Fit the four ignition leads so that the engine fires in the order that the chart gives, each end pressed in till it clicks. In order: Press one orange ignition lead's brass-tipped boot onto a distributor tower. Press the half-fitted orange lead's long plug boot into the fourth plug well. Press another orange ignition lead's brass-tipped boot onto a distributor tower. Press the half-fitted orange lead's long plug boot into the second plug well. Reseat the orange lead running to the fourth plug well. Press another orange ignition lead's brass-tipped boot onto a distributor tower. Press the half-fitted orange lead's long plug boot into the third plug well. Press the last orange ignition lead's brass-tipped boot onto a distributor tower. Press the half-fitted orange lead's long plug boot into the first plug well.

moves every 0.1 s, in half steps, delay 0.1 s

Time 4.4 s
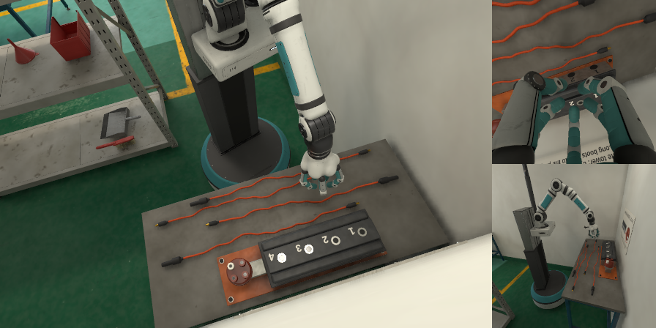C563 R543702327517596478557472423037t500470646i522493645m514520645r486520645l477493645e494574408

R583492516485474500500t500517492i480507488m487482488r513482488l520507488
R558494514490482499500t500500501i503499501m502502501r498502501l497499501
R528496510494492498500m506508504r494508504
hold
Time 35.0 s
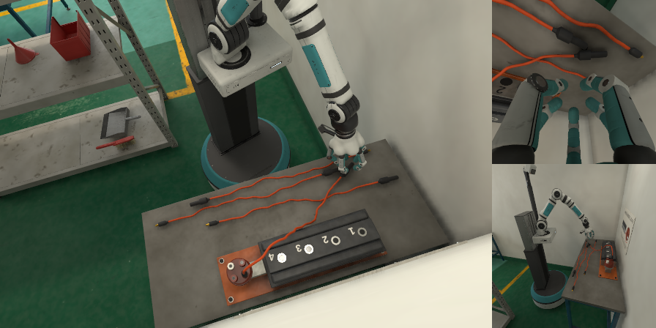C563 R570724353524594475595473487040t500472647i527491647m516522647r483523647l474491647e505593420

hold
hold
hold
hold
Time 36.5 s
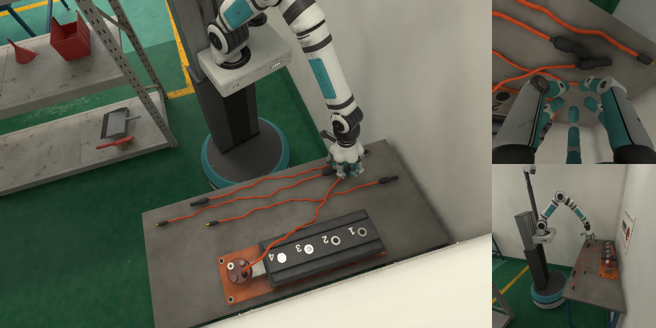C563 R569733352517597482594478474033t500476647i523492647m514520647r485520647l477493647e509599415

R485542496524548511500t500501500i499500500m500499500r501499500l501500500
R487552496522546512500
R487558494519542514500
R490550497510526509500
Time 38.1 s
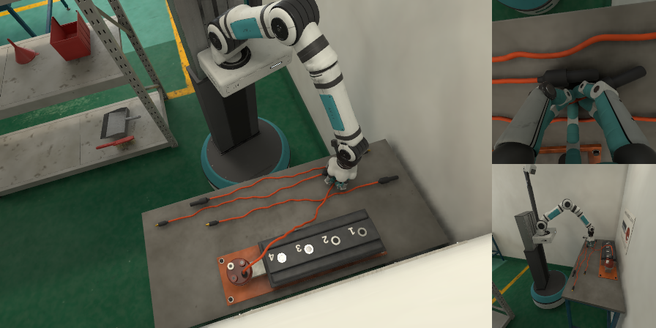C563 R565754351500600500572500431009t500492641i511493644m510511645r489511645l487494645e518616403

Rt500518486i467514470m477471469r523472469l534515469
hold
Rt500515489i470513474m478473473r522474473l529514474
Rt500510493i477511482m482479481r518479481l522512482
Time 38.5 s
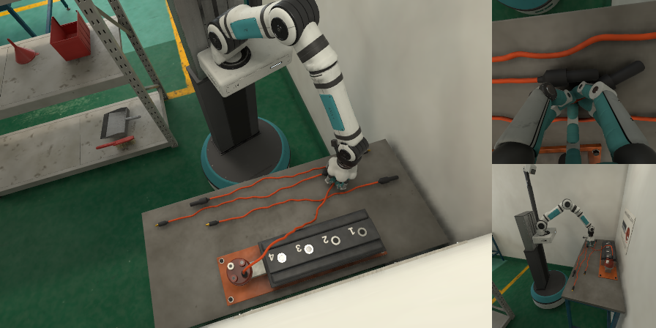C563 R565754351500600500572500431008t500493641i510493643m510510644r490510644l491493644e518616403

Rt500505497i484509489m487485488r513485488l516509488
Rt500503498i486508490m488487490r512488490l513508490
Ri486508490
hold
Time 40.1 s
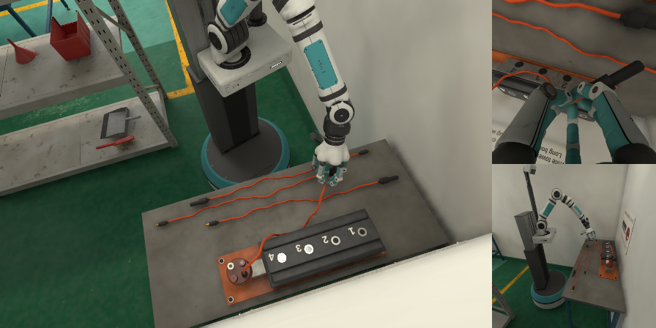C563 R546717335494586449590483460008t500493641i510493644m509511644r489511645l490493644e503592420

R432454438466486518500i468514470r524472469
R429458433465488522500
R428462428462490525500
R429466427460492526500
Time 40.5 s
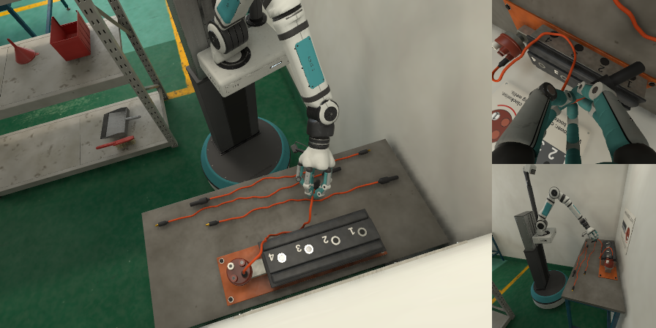C563 R530706317489566425596489476008t500493640i510493644m509510644r489511645l491493644e496589420

R430472423455492527500
R432478417451492526500m478471470
R436484410447490521500
R441494407448490515500
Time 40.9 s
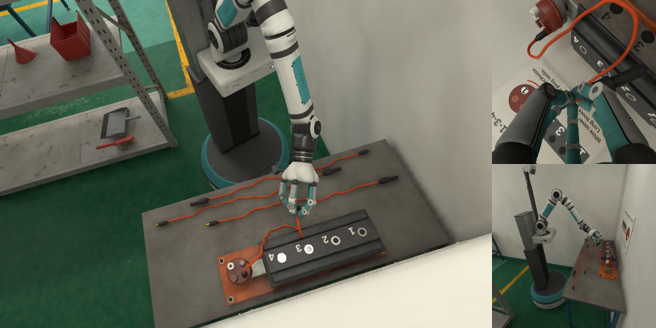C563 R517700301485538409599500484008t500493640i510493644m509510644r489511645l491493644e496593413

R449504407454492508500
R459510414460494503500
R474514429468494502500
R486512453479496500500
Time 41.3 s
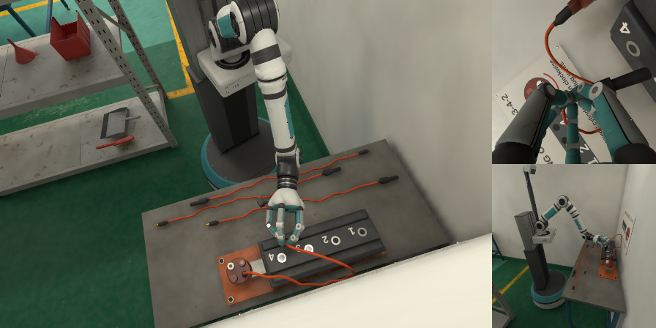C563 R508701279491505401600501491008t500493641i510493644m509510644r489511645l491493644e494611392

R491506481490498499500
Rt500516488i470514472m479473472r523473471l529514472
Rt500511492i476512480m483478480r519478479l523512480
Rt500506497i483509488m487484488r515484487l516509488
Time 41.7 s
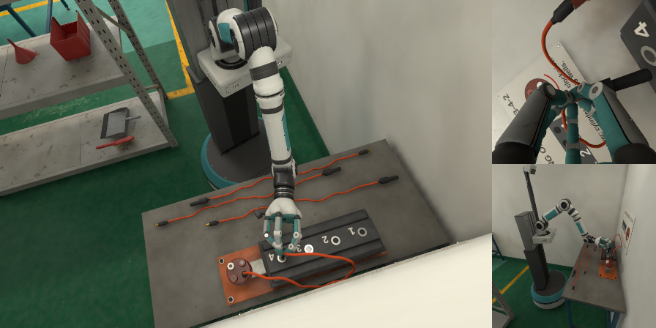C563 R507701277492500400600500492008t500493641i510493644m509510644r489511645l491493644e494614389

Rt500503499i487508491m489487491r512487490l513508491
Ri486508490
Rt500504498m489486490r513487489l514509490
Rr513486489
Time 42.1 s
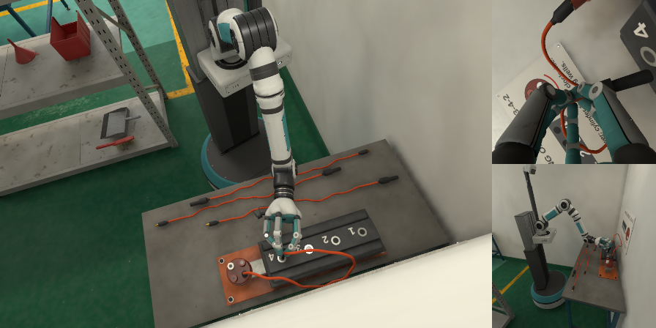C563 R507702276492500400600500492009t500492641i510493645m509511645r489511645l490493645e494614389

hold
hold
R498500499495500503500
R496504499492500506500
R495506496490500508500
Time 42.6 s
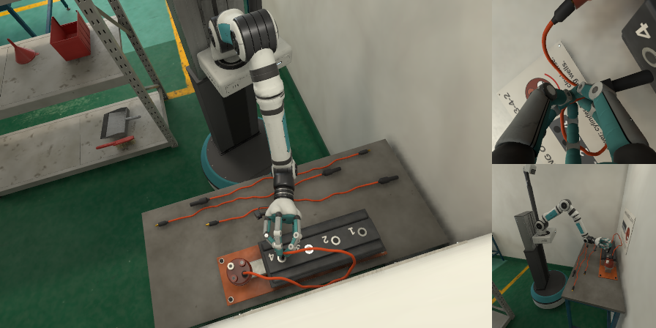C563 R507702276492498400600502492009t500492641i510493645m509511645r489511645l490493645e494615389

R493504496488500507500
R494506498490500506500
R494504498493500504500
R496502501495500503500
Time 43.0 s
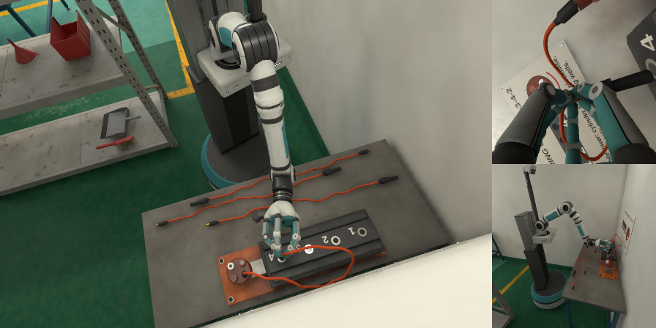C563 R506703275492490401599506492009t500492641i510493645m509511645r489511645l490493645e494620386

hold
hold
hold
hold
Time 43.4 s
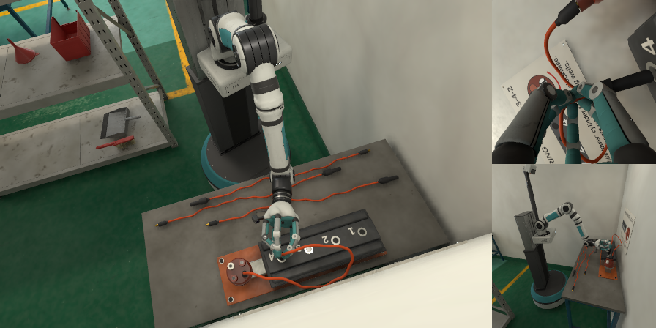C563 R506704275492489401599507491009t500492641i510493645m509511645r489511645l490493645e494622385

R498502499
R498506499
R498506499
R499506502
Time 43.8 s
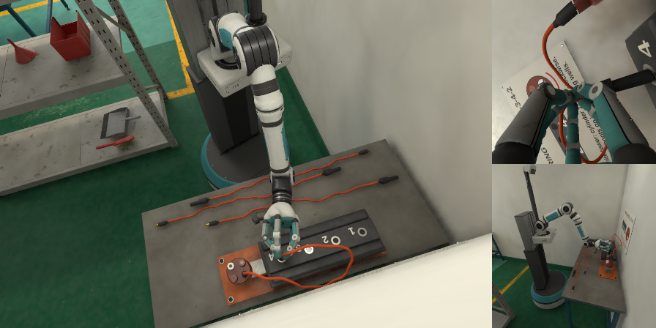C563 R506705275492489401599507491009t500492641i510493645m509511645r489511645l490493645e494623384

R502508507
R504508509
R502504507
hold
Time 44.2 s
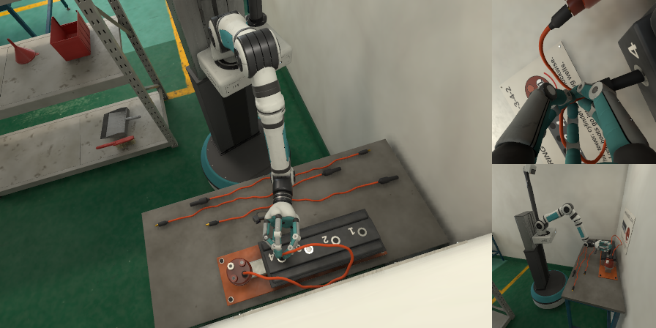C563 R506707276492489401599507491008t500492641i510493645m509511645r489511645l490493645e495624384

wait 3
R499500502
hold
R499498502
hold
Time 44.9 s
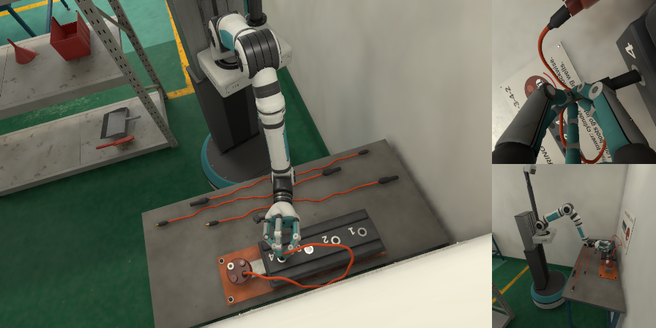C563 R507707276492489401599507491008t500492641i510493645m509511645r489511645l490493645e495624384

hold
R499500504
R500504506
R500512506
R499520504
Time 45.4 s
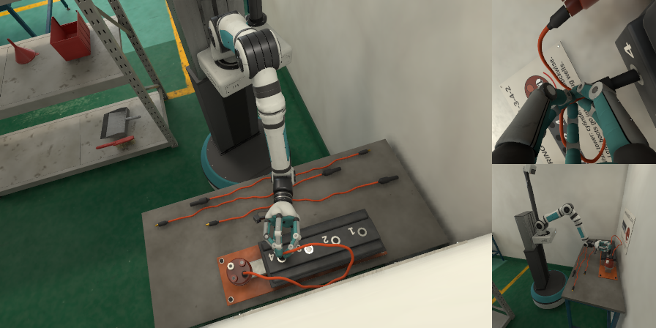C563 R507708277492489401599507491008t500492641i510493645m509511645r489511645l490493645e496624384

R498524501
R498528501t500507495i481510486m487482486r515483485l518510486
R498530501t500510493i478512482m484479482r517480481l522512482
R499536502t500513491i474513478m483477478r519477478l525513478
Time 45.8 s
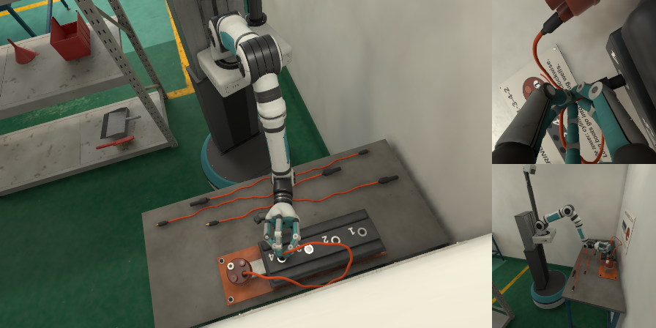C563 R507711277492488401599507491008t500492641i510492645m508511645r490511645l490493645e496628382

R499540502t500515489i472514474m481474474r520475474l529514474
R499536502t500517487i469515471m479472471r522472471l531515471
R498526501t500518486i467515469m478471469r523471469l532515469
hold
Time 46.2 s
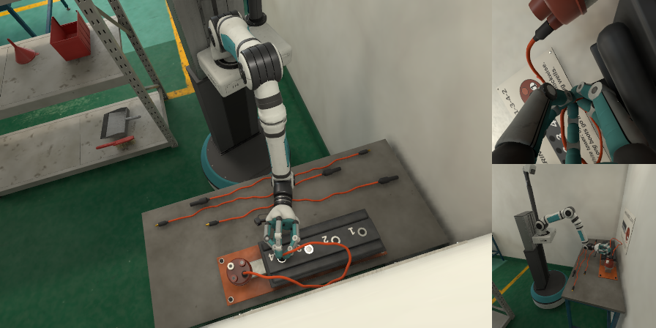C563 R507716277492487401599507491007t500493641i509492644m508510644r491510645l490494644e497632380

R499514502i468515468
R499506502
R499500502
R499494502
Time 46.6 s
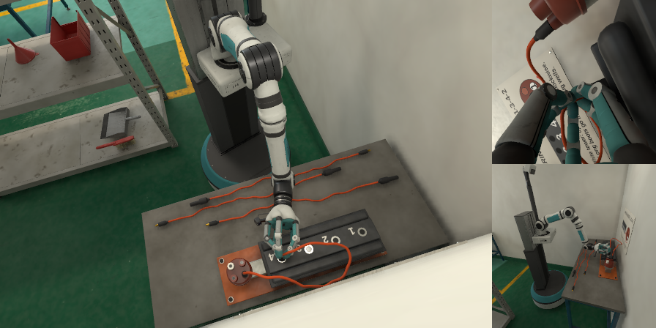C563 R507715277492488401599507491006t500493641i510493644m508510644r491510645l490494644e497632381

R499494502
hold
hold
Rt500516489i470513473m480473473r521474473l529514473
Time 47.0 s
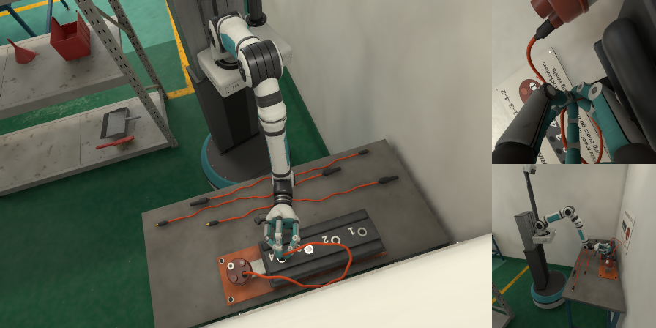C563 R507715277492489401599507491006t500493641i510493645m508510644r491510645l490494644e496630381

Rt500505497i484509487m489485487r513485487l516509487
Rt500491504i503503499m500500499r501501499l497502499
Rt500486506i510500502m504506502r497507502l490500502
Rt500484506i511500502m505507502r497507502l489500502
Rt500487505i510501502m504506502r496506502l489501502
Rt500496501i509502502m502503501r496504502l495500501
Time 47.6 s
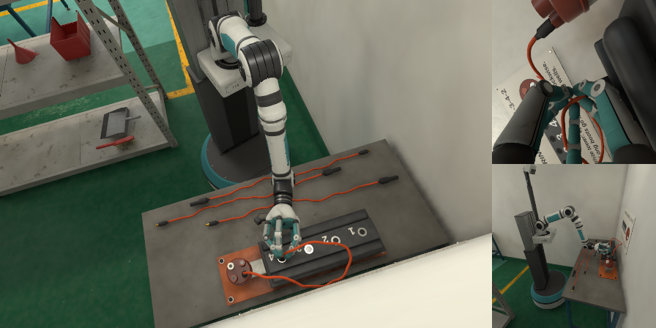C563 R507715277492489401599507491020t500482646i515491645m511515646r490515646l483493646e497630381

R498500501t500501500i509503502r499501500l499500500
Ri509504503m500499500r500499500l502500500
Ri509504503
Ri510504503
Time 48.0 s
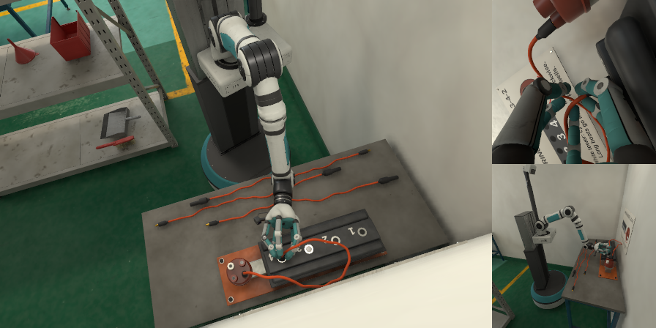C563 R507714277492489401599507491027t500479647i518492645m513517647r487518647l479493646e496630381

Ri510505503
hold
R500502506502500499500t500498500i512504503m501502500r499501500l498499500
R502502530510504494500t500494500i516503502m503505500r497504500l495498500
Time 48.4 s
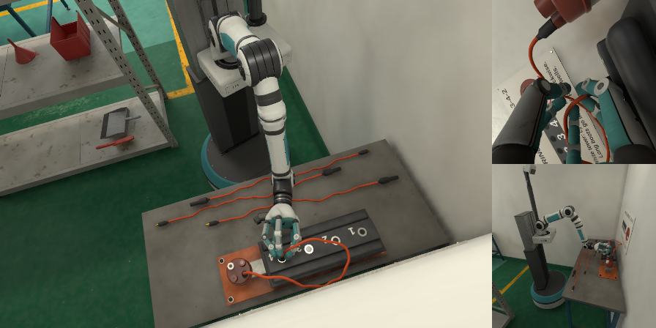C563 R507714278492489401599507491027t500479647i520492646m513517647r487518647l480493646e496629382

R503500559516508488500t500493500i518502502m504506500r496505500l494498500
R498488582520516479500i515502501r496505499
R489482592525524470500i507499500r498503500
R482478580522532458500i495497499r499501500
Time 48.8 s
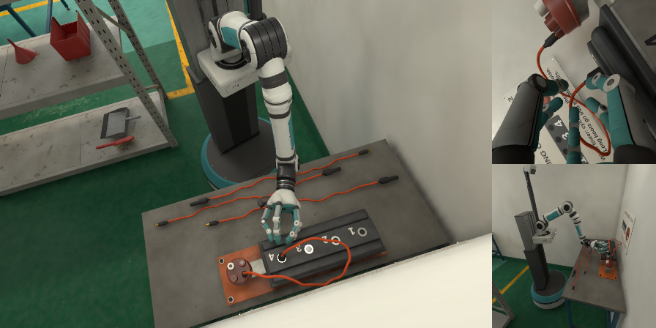C563 R506714291483504402598497483039t500472647i536495648m516522647r484523646l475491646e499620388

R474482563518540451500i491497499l499500500
R472486550512544447500i491498499
R472488542511546445500
R472488536507544446500
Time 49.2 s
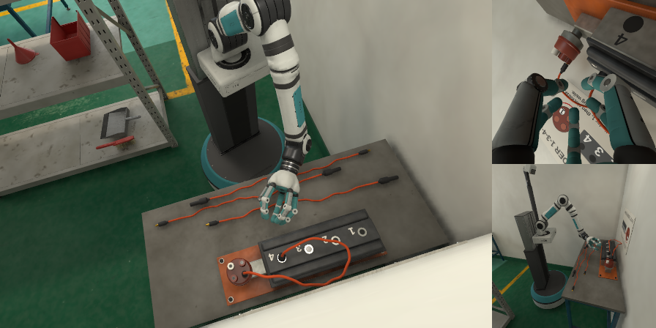C563 R500711306459529414578463450041t500472647i528491647m517523647r483523647l474491646e501603403

R471490531505544445500
R469494529503546445500
R470494527502546447500
R468494524500544448500
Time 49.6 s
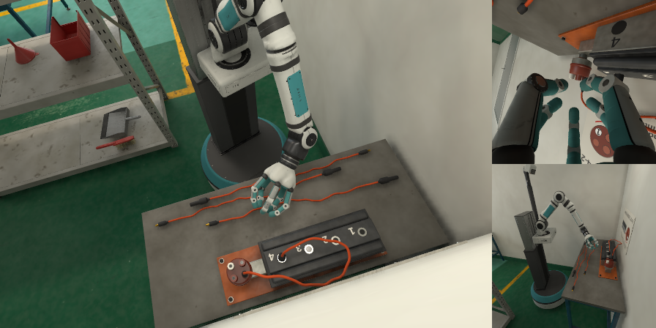C563 R493710313449550431537440429041t500472647i527491647m517523647r483523647l473491646e496596409

R469494523498544448500
R467498522497546449500
R468498520497548451500
R466500520497548451500
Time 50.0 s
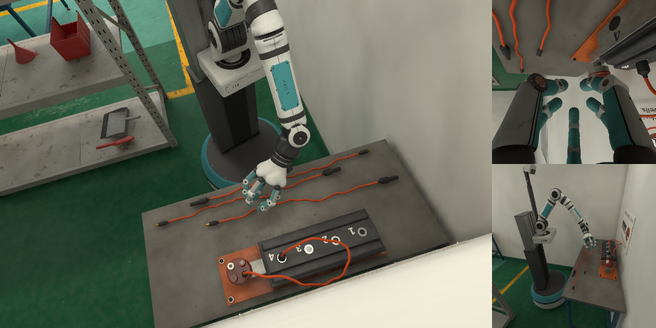C563 R487710317450567445492433426041t500472647i527491647m517523647r483523647l473491646e491592412

R465502522495548451500
R465502522492548452500
R464504519492548454500
R462506519493550457500
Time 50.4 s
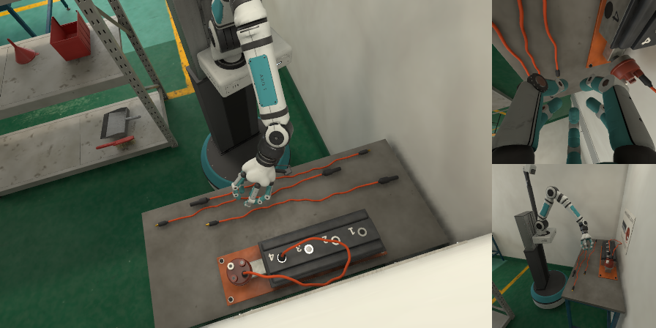C563 R481711322460582458443442442041t500472647i527491647m517523647r483523647l473491646e484588416

R462506519493552457500
R462508517491552458500
R462510517490554460500
R460512518492554461500
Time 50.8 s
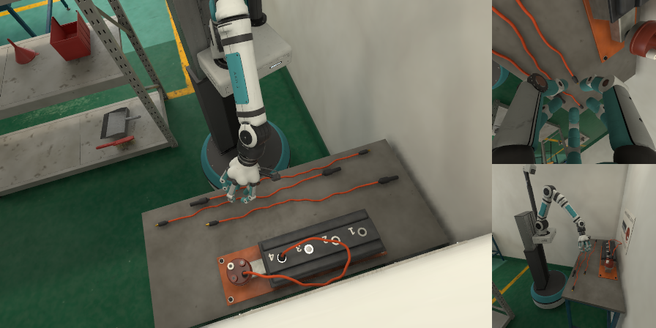C563 R473714326474590466410465476041t500472647i527491647m517523647r483523647l473491646e477586418

R460516518492554462500
R458518517491556464500
R458522516491558466500
R456528515491558466500
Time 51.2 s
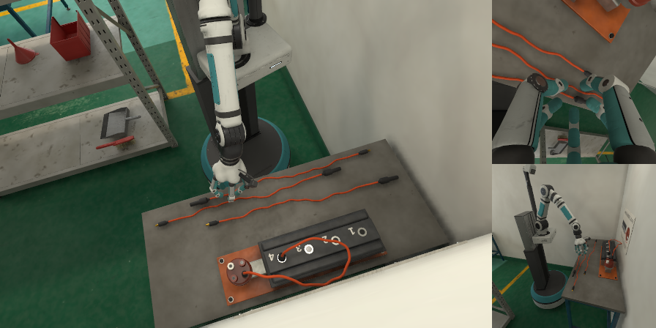C563 R463719330488594469403496525041t500472647i527491647m517523647r483523647l473491646e470585419

R455536513492558469500
R454548508495556474500
R458556501498552477500
R469558493500538484500
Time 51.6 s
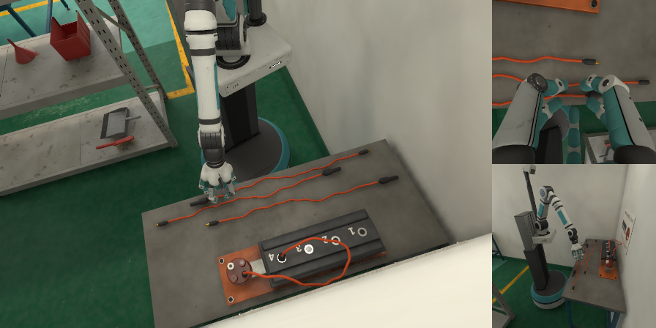C563 R455728331494595469421515559041t500472647i527491647m517523647r483523647l473491646e465587415

R481550493501522490500
R493526496499510496500
hold
hold
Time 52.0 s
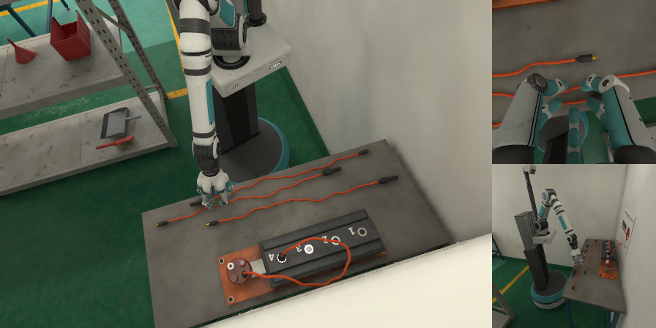C563 R451736329496595470432520571041t500472647i527491647m517523647r483523647l473491646e462593406

hold
R501502498502502501500
R504508487505508497500
R507516473510514492500
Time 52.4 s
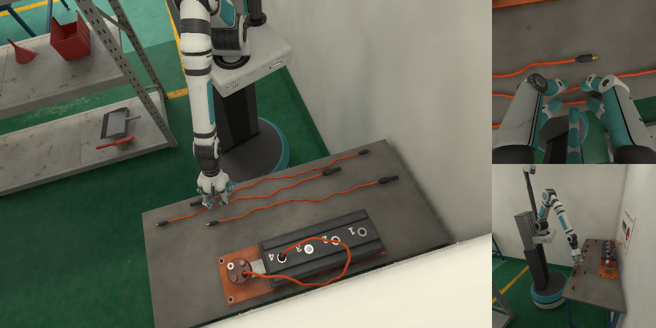C563 R452737329496596471433519572041t500472647i527491647m517523647r483523647l473491646e462593406

R510520463515524490500
R511520460517534490500
R512520458519538491500
R511524460521538491500
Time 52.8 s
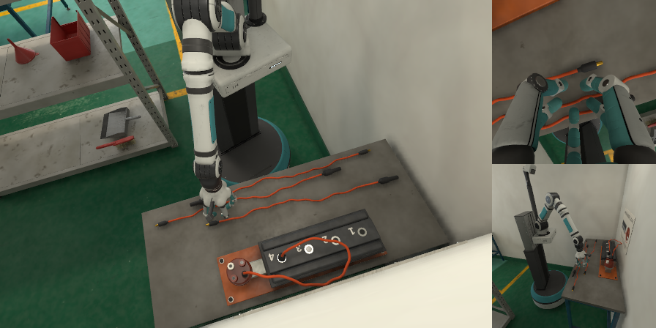C563 R454741321498599483451514586041t500472647i527491647m517523647r483523647l473491646e462600398

R511534461522538494500
R509540467522534496500
R505538481513520497500
R502532494
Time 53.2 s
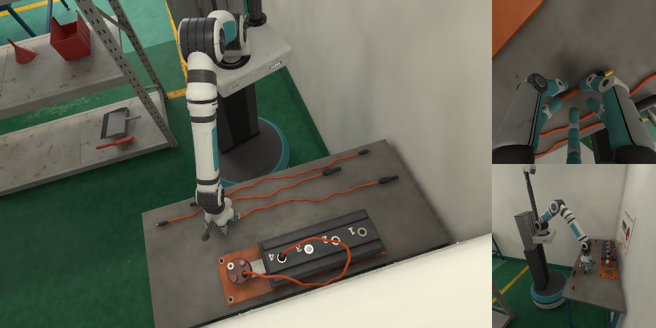C563 R456750313500600500476499597041t500472647i527491647m517523647r483523647l473491646e463614386

R499522502
R499516504t500502500i498501500m499498500r501499500l501500500
R499508502t500505500i495502500m497496500r503496500l505501500
Rt500508500i492502500m495493500r505493500l508503500
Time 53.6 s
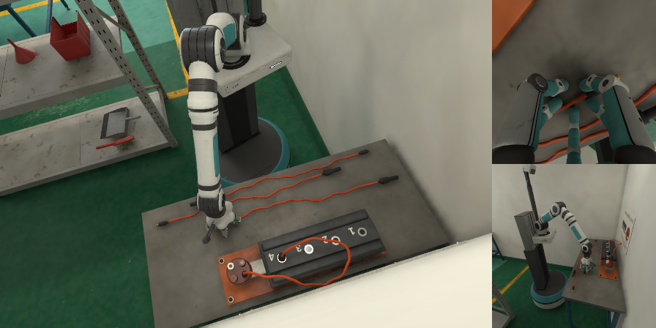C563 R456754312500600500477500597038t500474647i525492647m516522647r484522647l474492646e462618383

R501508504t500505500i495501500r506492500l509503500
Rt500505500i495501500r503496500l505502500
Rt500504500i496501500m497496500r503496500l504501500
Rt500511495i484505492m491487492r509488492l514505492
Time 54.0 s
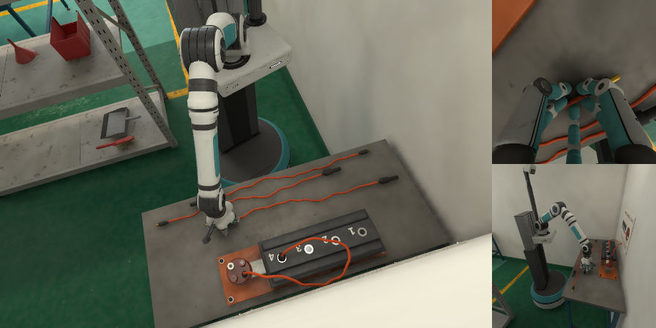C563 R456754312500600500477500597024t500480646i519494646m512516647r489516646l482494646e462618383

Rt500521487i471510480m482475480r518475480l528509480
Rt500526481i463513469m477469469r523469469l536512469
Rt500519486i465513470m477471470l535513470
hold
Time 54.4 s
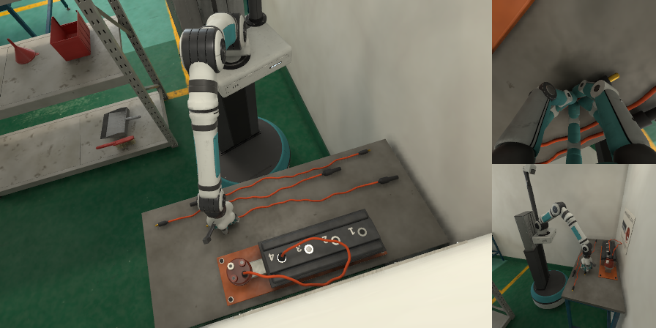C563 R457754313500600501477499597006t500494640i511492644m510510644r493510643l486494644e462618383

Rl534513470
hold
hold
R498474501497504497500
R496444501494510492500
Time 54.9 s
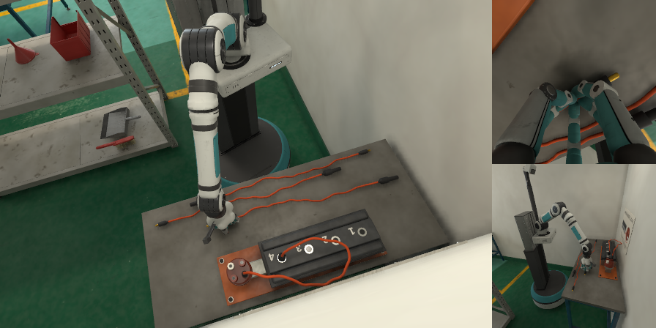C563 R457754313500600501477500597006t500494640i511492644m510510644r493510643l486494644e462618383

R495416496492518483500
R496404491490526475500
R496406484488532468500
R493416479488534461500
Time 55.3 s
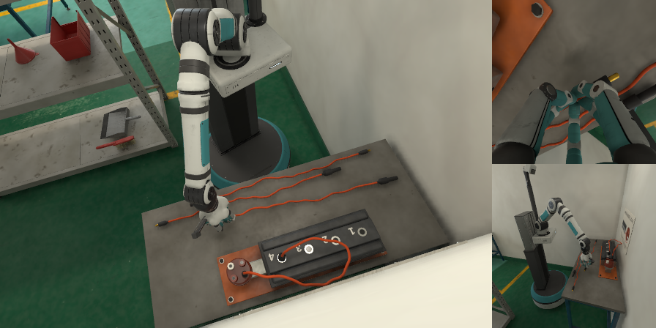C563 R456738311512599494491507599006t500494640i511492644m510510644r493510644l486495644e459608390

R494426476489534458500
R495434474487532455500l534512470
R497440472486532455500
R498444470486532455500
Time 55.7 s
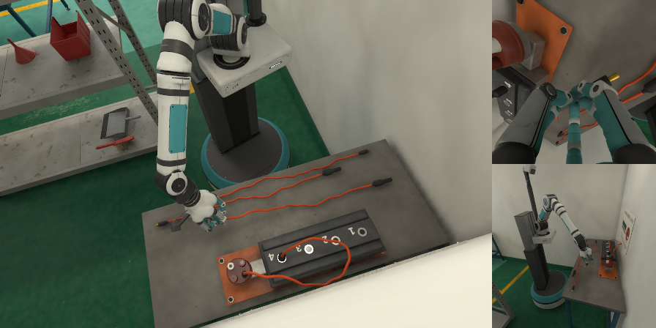C563 R456722305538590479520514597006t500494640i511492644m510509644r493510644l486495644e453603397

R498448468484530454500
R501452465482528453500
R504458464482528453500
R505460460479528455500
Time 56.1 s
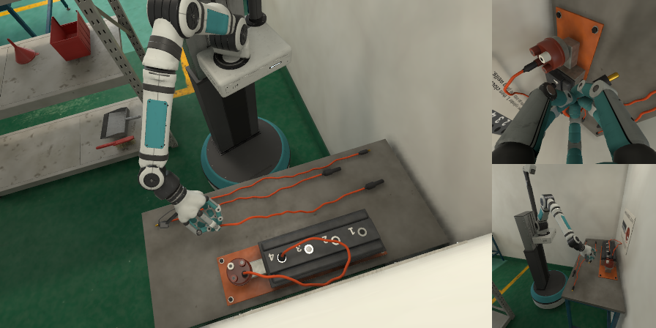C563 R457710297559569458547513587005t500494640i511491643m510509643r494511643l486496644e447603398

R508462455477528456500
R514466450477528456500
R518470443474530458500
R524476434472530459500l533510470
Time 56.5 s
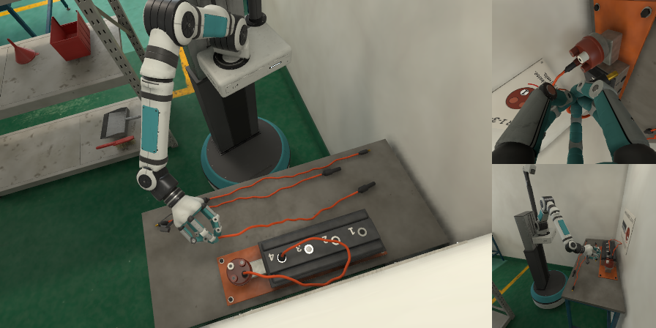C563 R459701285566539436568506573004t500493640i511490643m510508643r498510642l488497644e444607396

R533488424472524465500r514473473
R541498420474518474500
R541506433480512482500
R534510451486506490500
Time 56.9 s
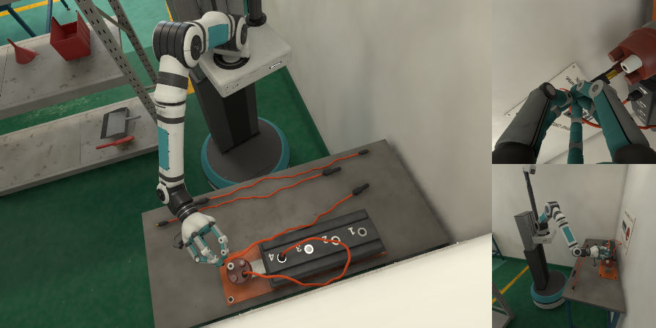C563 R465697268559509420581500559003t500493640i511490643m510508643r499510642l488497644e448618386

R521506477491504493500
R509502496497502497500
hold
R501498502
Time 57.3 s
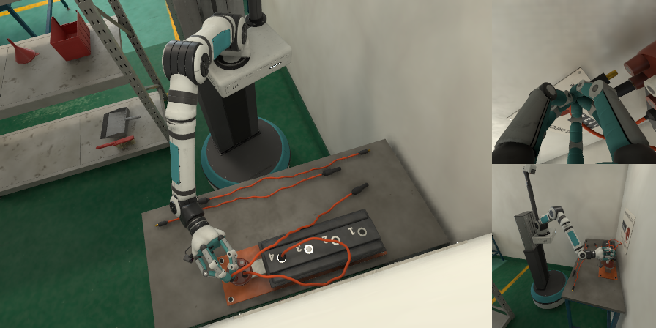C563 R470699261557500418582500557003t500493640i511490643m510508643r499510642l489497644e450625381

hold
R501500502501500498500
R502508507500500494500
R502514507498500491500
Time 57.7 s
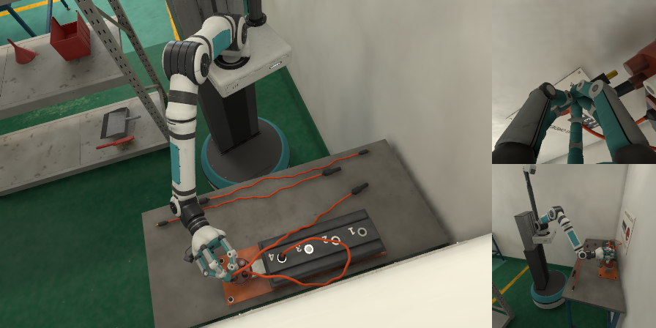C563 R470699261557500418582499557003t500493640i511490643m510508643r499510642l489497644e450626381

R503512505500500494500
R501508504
R501504504
R501504502
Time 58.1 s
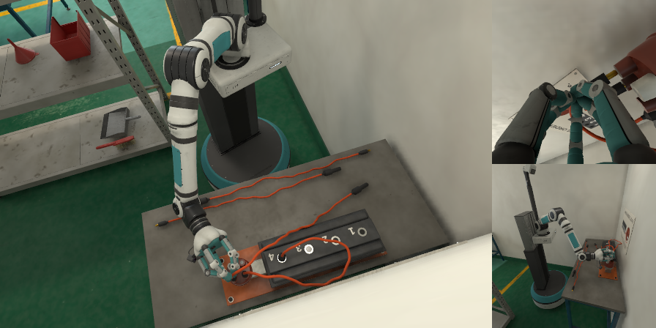C563 R470702262557498418582496557003t500493640i511490643m510508643r499510642l489497644e450628380

R501506502
R501506502
hold
hold
